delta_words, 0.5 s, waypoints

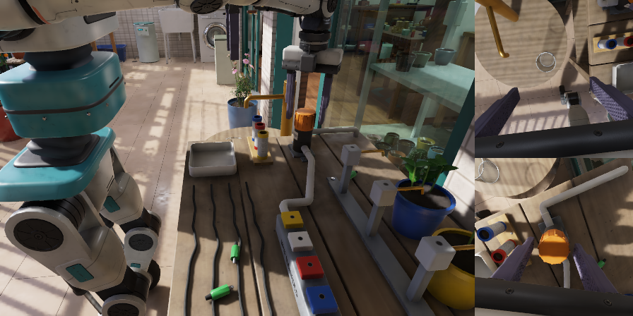R 172 293 694, 0 100 0, 90 0 -43, 72. L -16 172 913, 0 100 0, 9 0 -100, 128. Camera 401, -1 52 86, 100 1 0

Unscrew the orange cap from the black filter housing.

R down 18 cw 7 close 34 L right 0
